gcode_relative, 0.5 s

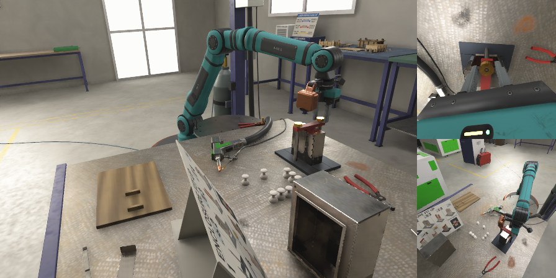R 840 368 174, 0 0 -100, 92 39 0, 37. Camera 1716 -324 562, -88 24 -40, 28 96 -5

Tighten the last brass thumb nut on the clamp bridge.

G91 G1 X0.4 Y0.8 Z-0.8 A0.1 B0.2 C58.7 S37.1
